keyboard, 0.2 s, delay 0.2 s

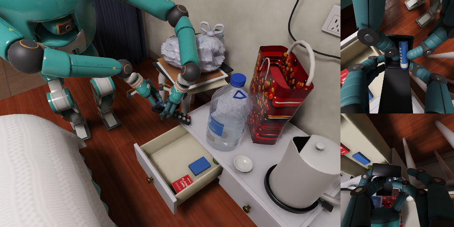R -61 652 692, 54 84 10, -18 0 98, 23, tips 0 -28 147, 12 29 147, -12 -4 138. L -34 676 667, -44 89 5, 8 -1 100, 43, tips 0 30 145, 12 -30 146, -12 -30 146. Camera 1086, -1 72 69, 100 2 0

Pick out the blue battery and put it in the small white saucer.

R> d1 r3 w1 x14 L> x15
